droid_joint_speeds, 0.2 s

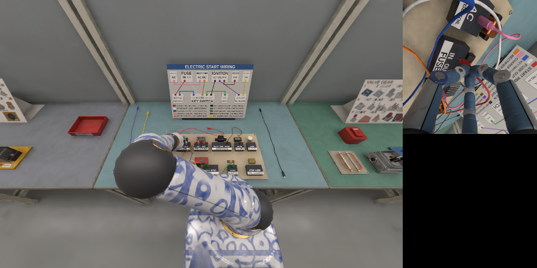R joints -87 42 -44 124 -6 2 63, 440 286 89, 56 0 -83, 83 0 56, 0, tips 0 -8 148, 6 4 145, -7 4 145. Torso joints 577. Base. Head 0 55. Camera 12 151 770, 57 0 -82, 0 -100 0

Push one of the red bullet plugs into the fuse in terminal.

[0.08, 0.04, 0.04, -0.01, 0.00, -0.06, -0.01, 1.00, 0.000, 0.000, 0.000, 0.000, 0.000, 0.000, 0.000, 0.000, 0.000, 0.000, 0.000, 0.000, 0.00, 0.00, 0.00]
